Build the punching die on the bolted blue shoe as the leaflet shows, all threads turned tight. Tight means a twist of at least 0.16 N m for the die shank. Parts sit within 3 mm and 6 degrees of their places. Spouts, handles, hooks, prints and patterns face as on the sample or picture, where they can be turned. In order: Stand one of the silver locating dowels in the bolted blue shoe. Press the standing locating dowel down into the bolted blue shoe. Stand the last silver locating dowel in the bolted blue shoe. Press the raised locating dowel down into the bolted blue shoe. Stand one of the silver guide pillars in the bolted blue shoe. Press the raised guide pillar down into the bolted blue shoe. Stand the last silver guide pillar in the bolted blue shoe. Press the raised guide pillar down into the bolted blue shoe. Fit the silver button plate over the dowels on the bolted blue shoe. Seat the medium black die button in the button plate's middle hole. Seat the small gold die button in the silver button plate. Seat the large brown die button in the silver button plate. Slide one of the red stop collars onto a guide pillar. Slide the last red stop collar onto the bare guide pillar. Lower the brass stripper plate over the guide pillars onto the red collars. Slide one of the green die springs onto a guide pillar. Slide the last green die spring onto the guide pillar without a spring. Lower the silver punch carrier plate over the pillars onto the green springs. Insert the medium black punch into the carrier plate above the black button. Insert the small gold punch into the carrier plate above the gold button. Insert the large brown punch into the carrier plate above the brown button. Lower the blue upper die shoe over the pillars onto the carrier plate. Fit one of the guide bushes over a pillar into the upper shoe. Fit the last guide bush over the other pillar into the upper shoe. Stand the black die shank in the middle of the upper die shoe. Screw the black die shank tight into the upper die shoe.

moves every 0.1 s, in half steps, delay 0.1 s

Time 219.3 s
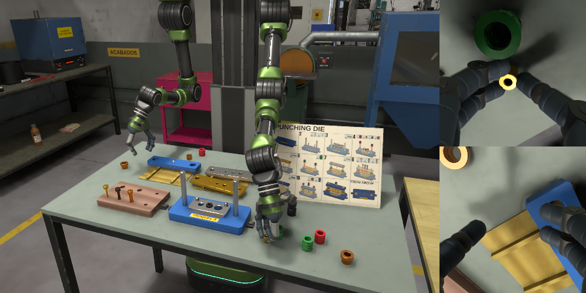C524 R412639570500600500573500568049t500466646i512532647m488532647e457600661 L534656447497600508535509407007t500511645i512489647m488486647e543573541

L434444499500496500500
L403444503500492500500
L381448514500490500500
L372452530500490500500
L372458545500490500500
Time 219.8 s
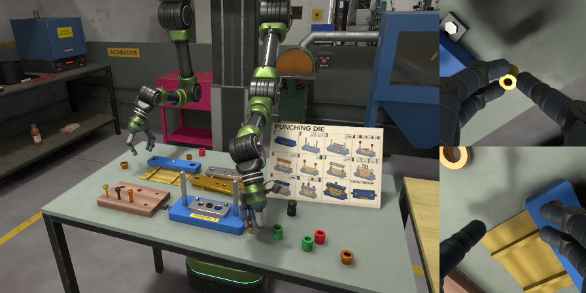C524 R412639570500600500573500568049t500466646i512532647m488532647e457600661 L520646447497600508538509408007t500511645i512489647m488486647e537572541

L378460562501490502500
L386466578501490502500
L397470591501488502500m500510496
L410476603500490500500
L424482607502490499500
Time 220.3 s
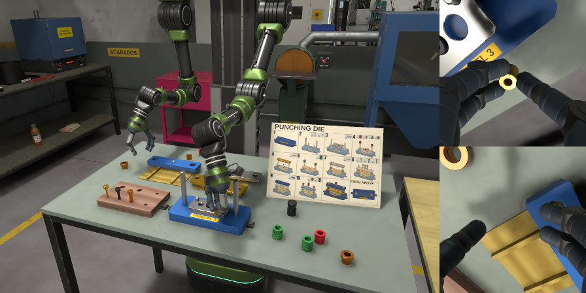C524 R412639570500600500573499568049t500466646i512532647m488532647e457600661 L495639460496600508545509411007t500511645i512489647m488486647e526576549

L442492604502492499500
L460500589503492501500
L476510568
L489512545
hold
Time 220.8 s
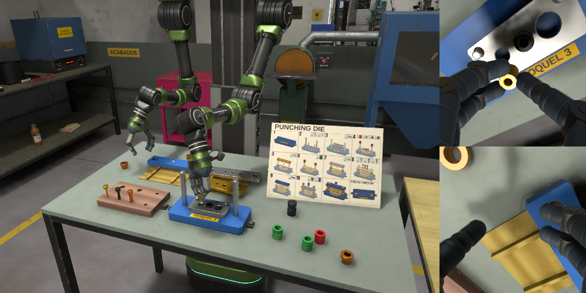C524 R412639570500600500573499568049t500466646i512532647m488532647e457600661 L483637479496600508550509414006t500511645i512489646m488486647e524585562

hold
L501500504
hold
hold
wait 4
L504508501
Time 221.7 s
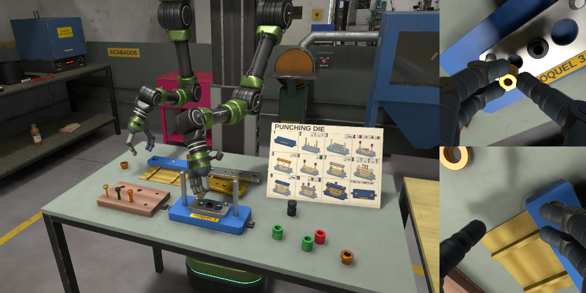C524 R412639570500600500573499568049t500466646i512532647m488532647e457600661 L482639482495600508550510414006t500511645i512489646m488486647e524586564

L504518501498500501500
L506526500
L504526501
L504522501499500503500
L503518501
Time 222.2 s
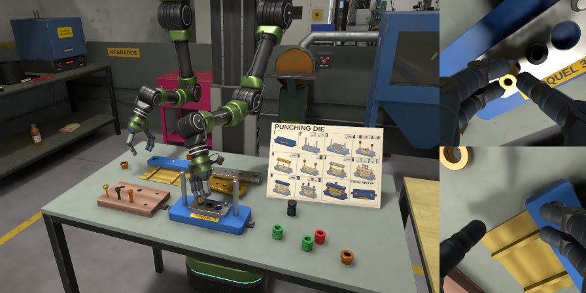C524 R412639570500600500573499568049t500466646i512532647m488532647e457600661 L483643481495600508550509414006t500511645i512489646m488486647e525586564

L503516501
L503512501
L503512501
L503512501
L503506503
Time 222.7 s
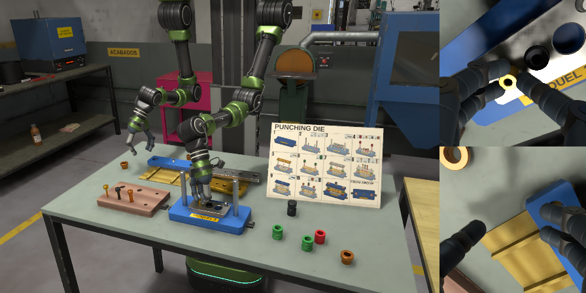C524 R412639570500600500573500568049t500466646i512532647m488532647e457600661 L483646481494600508550510414006t500511645i512489646m488486646e525586564

L503500503
hold
hold
hold
Lt500493498i500506498m500508497
Lt500498499i500502499m500503499
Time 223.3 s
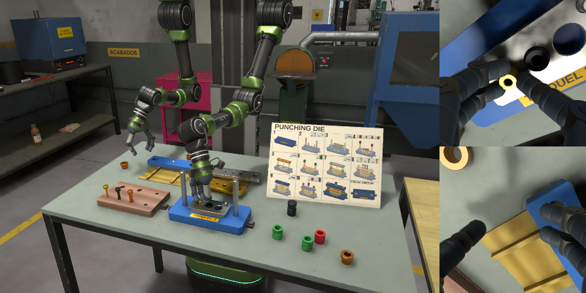C524 R412639570500600500573499568049t500466646i512532647m488532647e457600661 L483646481494600508550510414006t500511645i512489646m488486646e525586564

Lt500501500i500499500m500499500
Lt500502500i500498500m500498500
Lt500503500i500497500m500497500
L501498502t500503500i500496500m500497500
Lm500497500
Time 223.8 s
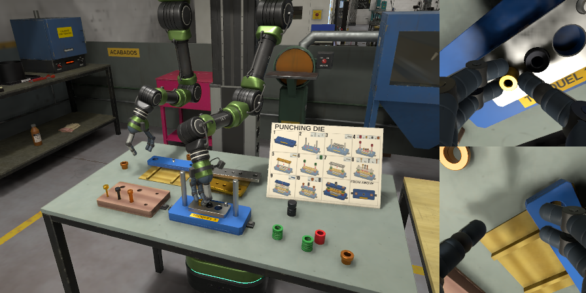C524 R412639570500600500573499568049t500466646i512532647m488532647e457600661 L483646481494600508550510414011t500514645i512487646m488484647e525587565

hold
Lt500502500i500498500m500501500
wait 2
L500490500504500501500t500501500
L499482498507500502500
L499482498507500502500
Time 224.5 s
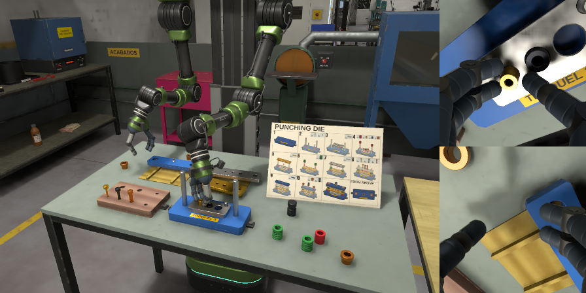C524 R412639570500600500573499568049t500466646i512532647m488532647e457600661 L483646482494600508550510414018t500517645i512483647m488483647e525586564

hold
L503494501503500501500
hold
hold
hold
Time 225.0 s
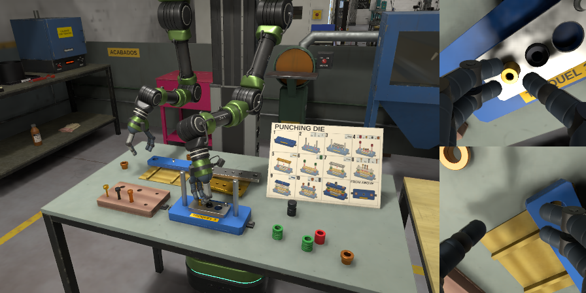C524 R412639570500600500573499568049t500466646i512532647m488532647e457600661 L483644481493599512550513414018t500518645i512483647m488483647e525585563

L501498504t500495500i500505500m500505500
hold
Lt500495500i500505500m500505500
Lt500495500i500505500m500505500
Lt500495500i500505500m500505500
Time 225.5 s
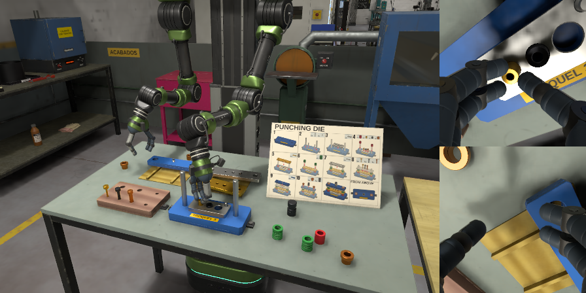C524 R412639570500600500573499568049t500466646i512532647m488532647e457600661 L483644481493599512550513414008t500513645i512488647m488488647e525585563

Lt500495500i500505500m500505500
L501502502t500501500i500505500m500501500
L501506502t500497498i500502499m500503498
L501512502t500494497i500503498m500506497
L503516503
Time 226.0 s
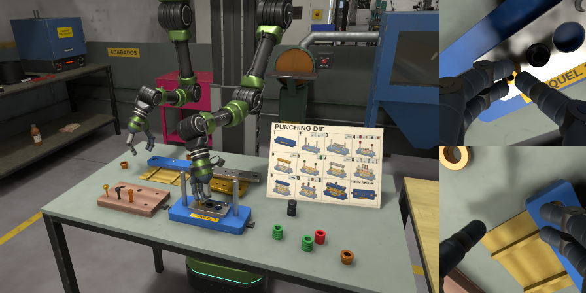C524 R412639570500600500573500568049t500466646i512532647m488532647e457600661 L483644481493599512550513414002t500510645i512493647m488490647e525585563

L503520503502498499500
L504522505t500495499i500504499
L504524505t500495499i500504499m500506498
L505526507t500495498i500505498m500507497
L505530507
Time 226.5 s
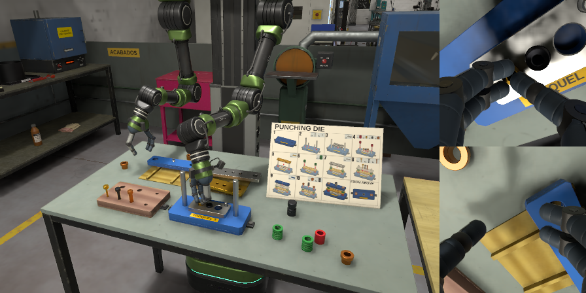C524 R412639570500600500573500568049t500466646i512532647m488532647e457600661 L483646481493599512551514415000t500506644i512493647m488490647e525585562

L505530507t500494498i500506497m500509497
L505534507t500493497i500507496m500510496
L505538507
L505540507t500493497i500510496m500512495
hold
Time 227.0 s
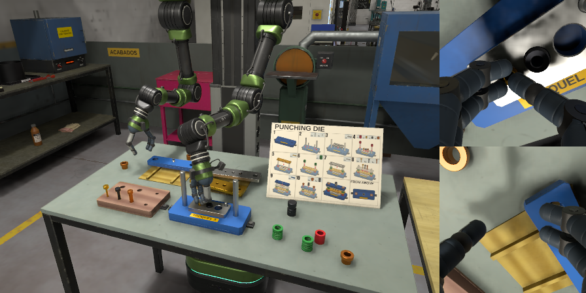C524 R412639571500600500573500568049t500466646i512532647m488532647e457600660 L483647481493599511550513415000t500505642i512491646m488488647e524584562

Lt500492497i500512496m500514495
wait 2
L503528508t500495498i500509497m500511496
L500518506t500508502i500497500m500499499
L499506504t500522504i500484501m500486500
L499492504t500527504i500479501m500481500
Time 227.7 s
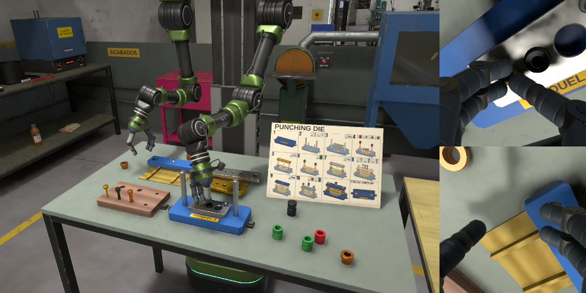C524 R412639571500600500573500568049t500466646i512532647m488532647e457600660 L483647481493599512551514415000t500505641i512491645m488488646e524584562

L502472510t500528504i500479501m500481501
L506454521500502500500t500524502i500489500m500490500
L512454551498512501500t500512500m500497500
L516464579498522501500t500500499i500499500
L519480610498534501500t500495500i500501500
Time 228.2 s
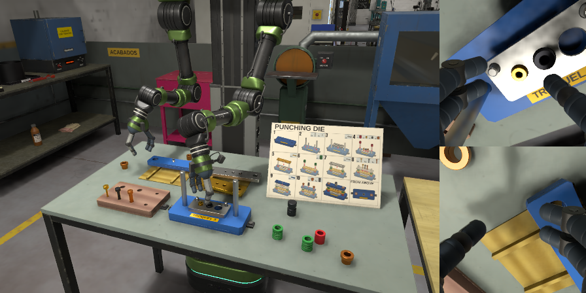C524 R412639570500600500573499568049t500466646i512532647m488532647e457600661 L483641485494599512548514413052t500538645i512469647m488469647e526587565

L518486630497542499500
L514494642499546498500
L506496645499548498500t500498500
L500500645499548498500t500499500
L493502645498548501500
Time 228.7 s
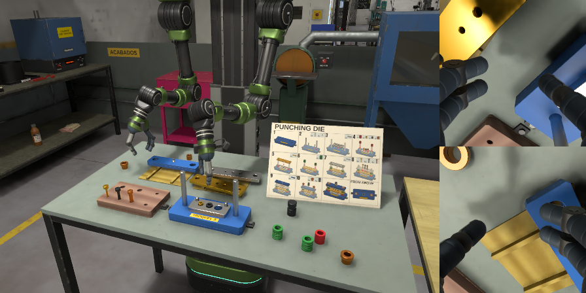C524 R412639570500600500573499568049t500466646i512532647m488532647e457600661 L486639512498599511520512403046t500532645i512470647m488469647e536598586

L488504647498550501500
L481506645498550501500
L476506645498550501500
L471508643498548501500
L464510641498548501500
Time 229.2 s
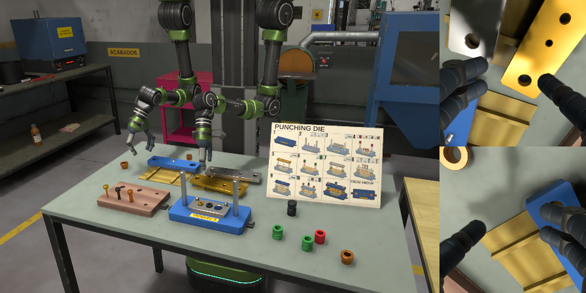C524 R412639570500600500573499568049t500466646i512532647m488532647e457600660 L482640542502600509485509402045t500532645i512470647m488469647e549602604

L457512639500548500500
L452512637501548502500
L445514635499548503500
L442516632499548503500
L435520626499548503500
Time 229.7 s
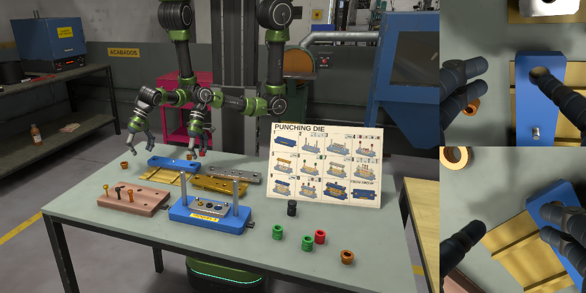C524 R412639570500600500573499568049t500466646i512532647m488532647e457600660 L473642570504600506453507412045t500532645i512470647m488469647e558603610

L437522613501544502500
L441522594501538502500
L451522571501524502500
L465522549501514502500
L481516528
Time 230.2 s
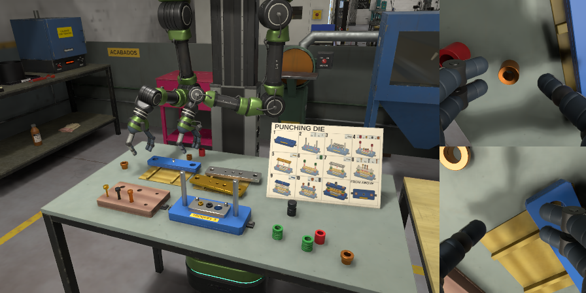C524 R412639570500600500573499568049t500466646i512532647m488532647e457600660 L461647590505600504431506428045t500532645i512470647m488469647e556603609

hold
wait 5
L500500500
hold
hold
hold
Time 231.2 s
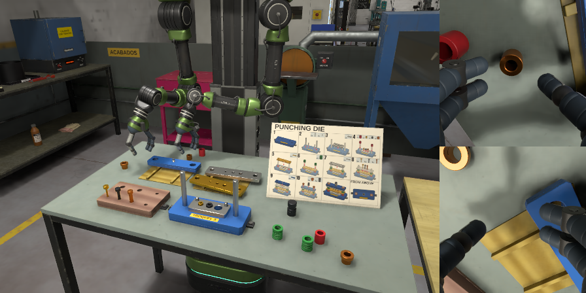C524 R412639570500600500573499568049t500466646i512532647m488532647e457600660 L459648592505600504430506429045t500532645i512470647m488469647e554603609

L503510501t500496500i500505500m500504500
L503520501t500495500m500505500
L504528501t500495500i500505500m500505500
L504530499t500495500i500505500m500505500
L504530499t500495500i500505500m500505500
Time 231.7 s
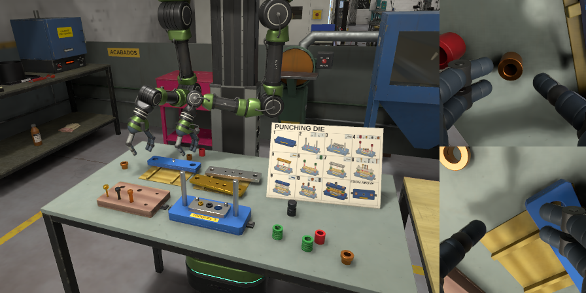C524 R412639570500600500573499568049t500466646i512532647m488532647e457600660 L459652592505600504430506429036t500527645i512475647m488474647e555603609

L502526499t500495500i500505500m500505500
L501518502t500495500i500505500m500505500
L501512502t500495500i500505500m500505500
L501506502t500495500i500505500m500505500
Lt500495500i500505500m500505500
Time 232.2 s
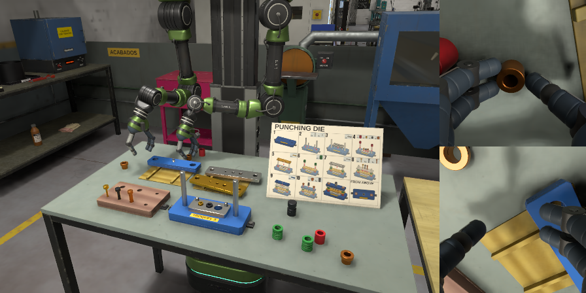C524 R412639570500600500573499568049t500466646i512532647m488532647e457600660 L459656592505600504430506429021t500519645i512482647m488481647e555603609

Lt500499500i500501500m500501500
Lt500488495i500510496m500509496
Lt500477488i500519491m500518492
Lt500470483i500525488m500524489
L502488499m500524489
L503466497
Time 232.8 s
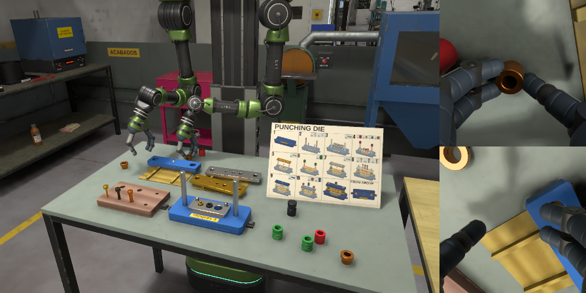C524 R412639570500600500573499568049t500466646i512532647m488532647e457600660 L459656592505600504430506429015t500516644i512484646m488483646e555603609

L508444482500496500500t500473485i500525489m500525489
L516432456500488500500
L526430426500480500500
L534438400500472500500
L538448384500470500500
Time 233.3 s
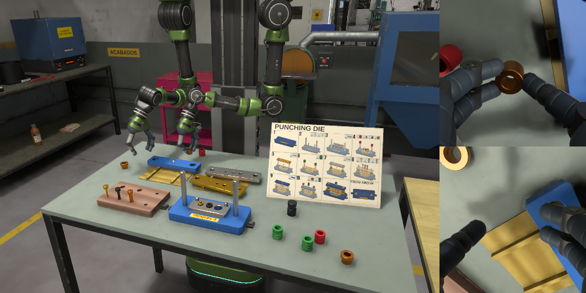C524 R412639570500600500573500568049t500466646i512532647m488532647e457600660 L462645584504600505435506424015t500515644i512484646m488483646e555603609

L542458376500468500500
L544466371500468500500
L546474370498468501500
L546478368497468499500
L546482368497468499500
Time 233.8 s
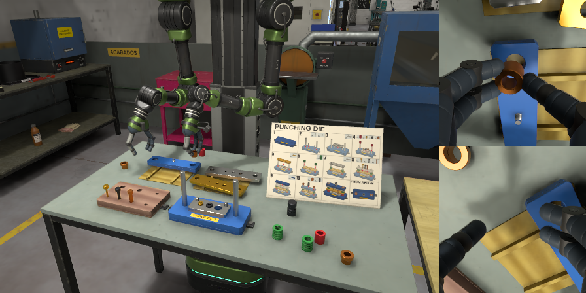C524 R412639570500600500573499568049t500466646i512532647m488532647e457600660 L470638558502600506454507412015t500515644i512484646m488483646e552603607

L546484368497468499500
L546488368497468499500
L546490368498468501500
L546492368500468500500
L545492366500468500500
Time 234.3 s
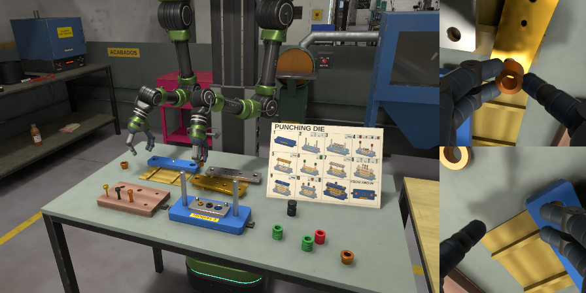C524 R412639570500600500573499568049t500466646i512532647m488532647e457600660 L479635530501600507475507403015t500515644i512484646m488483646e545602601

L545494366497468499500
L545496366497468499500
L546500368497468499500
L544502369498468501500
L544504371498468501500
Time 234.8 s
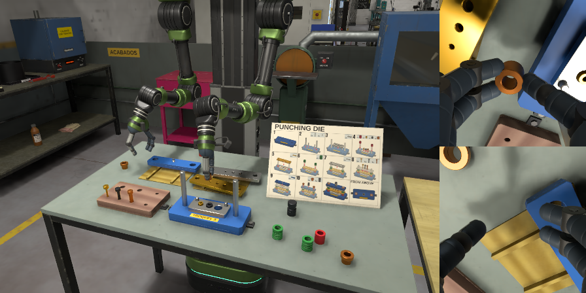C524 R412639570500600500573499568049t500466646i512532647m488532647e457600661 L488635503500600507498507400015t500515644i512484646m488483646e538599586

L543508378498470501500
L539510392499474498500
L530514414497480499500
L522516439t500474486i500525488m500525488
L514514463498494501500
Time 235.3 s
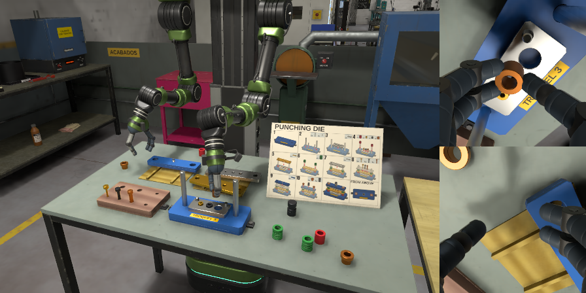C524 R412639570500600500573499568049t500466646i512532647m488532647e457600661 L496637479499600507516507402015t500515644i512484646m488483646e534592570

L508508480
hold
L502500499
hold
hold
L501508502502500499500
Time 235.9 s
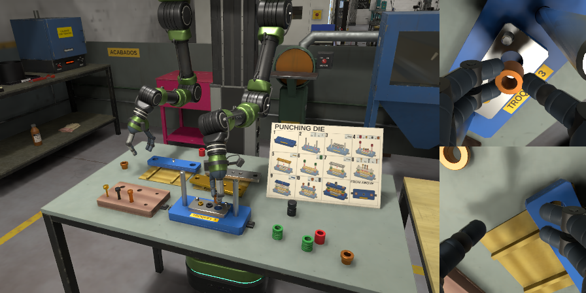C524 R412639570500600500573500568049t500466646i512532647m488532647e457600661 L497639476498600506518506402015t500515644i512484646m488483646e533590566

L501520504504500499500
L501526504506500498500
L501526504
L501522502504500501500
L501518502
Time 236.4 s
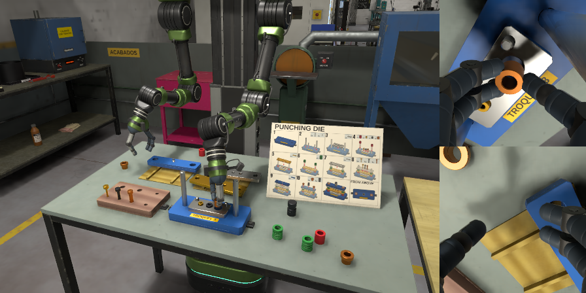C524 R412639570500600500573499568049t500466646i512532647m488532647e457600661 L497643476500600509518509402015t500515644i512484646m488483646e533590566

L501514502
L501512502
L501512502
L501512504
L501508504
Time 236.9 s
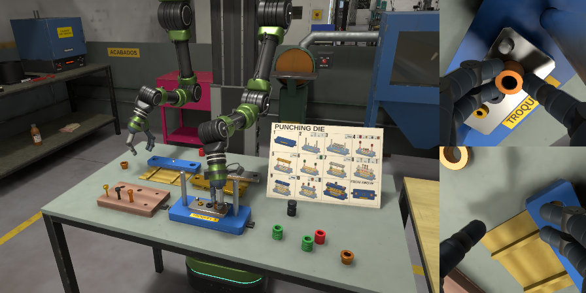C524 R412639570500600500573500568049t500466646i512532647m488532647e457600661 L497646476499599510518510402015t500515644i512484646m488483646e533589565

L501502504
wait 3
Lt500480491i500520492m500520492
Lt500493498i500507498m500507498
Lt500501500i500499500m500499500
Lt500502500i500498500m500498500
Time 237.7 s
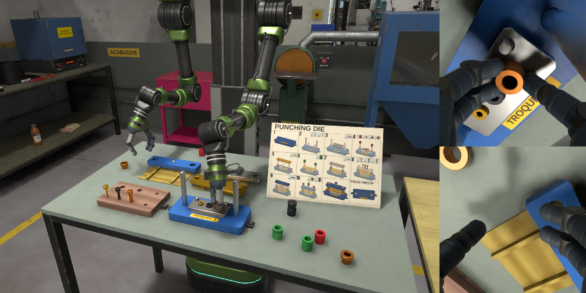C524 R412639570500600500573500568049t500466646i512532647m488532647e457600661 L497646476499600510518510402018t500517644i512483647m488482646e533589565

Lt500502500i500497500m500497500
hold
Lt500501500
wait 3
L501496502t500501499
L501492502
L501486502498500501500t500500499
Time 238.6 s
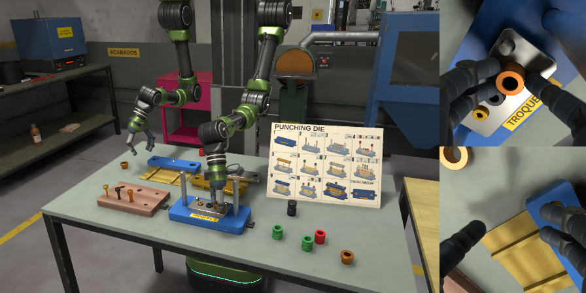C524 R412639570500600500573500568049t500466646i512532647m488532647e457600661 L497647476499599510518510402023t500520644i512480647m488480646e533589565

L501484502t500501501i500498500m500499500
L501482502t500502502
Lm500499500
Lt500502501m500499500
hold
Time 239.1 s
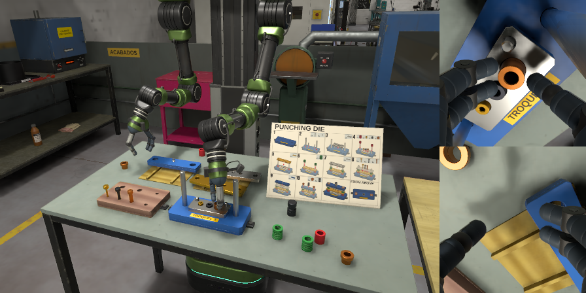C524 R412639570500600500573500568049t500466646i512532647m488532647e457600661 L497644476499600509518509402026t500522645i512478647m488479646e533590566

hold
Lt500496500i500504500m500504500
L503496501i500505500m500505500
Lt500495500i500505500
Lt500495500i500505500m500505500
Lt500495500i500505500m500505500
